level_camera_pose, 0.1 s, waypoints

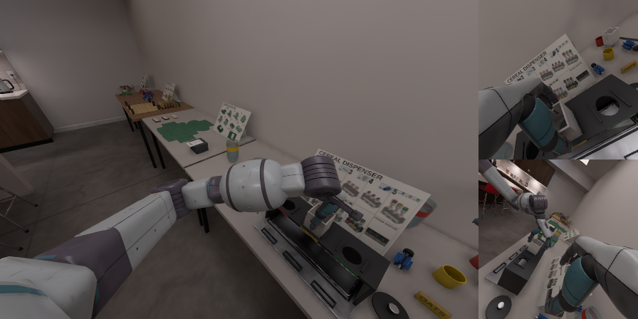R 569 319 172, -16 97 20, -58 -26 78, 60, tips 21 3 153, 21 112 154, 8 55 93. L 290 472 349, -3 100 1, -80 -1 -60, 84, tips 22 -5 154, 30 -109 155, 6 -109 155. Base. Camera 683, 0 56 83, 100 0 0
R642580293484597520442474578060t500500500i500500500m500500500 L572618337497600501420499440084t500500500i500500500m500500500 B500500500

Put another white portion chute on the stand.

R642580293484597520442474578061i500501500m500500499 L572618337497600501420499440086t500501500i500498500m500498500
